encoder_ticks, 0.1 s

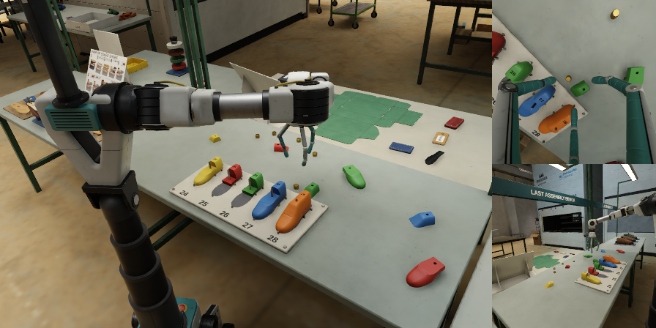R joints 61 92 -76 93 -90 74 -78, 384 -544 142, 0 0 -100, -19 -98 0, 84, tips 0 -49 199, 42 24 199, -42 24 199. Torso joints 492. Base. Camera -823 -622 954, 80 19 -57, 17 -98 -10
2738,3091,1183,3110,1021,2895,1166,84,0,-49,199,42,24,199,-42,24,199,492,0,0,2048

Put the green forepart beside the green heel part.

2740,3091,1185,3116,1018,2898,1173,85,0,-49,199,42,25,199,-42,25,199,492,-13,-47,2047
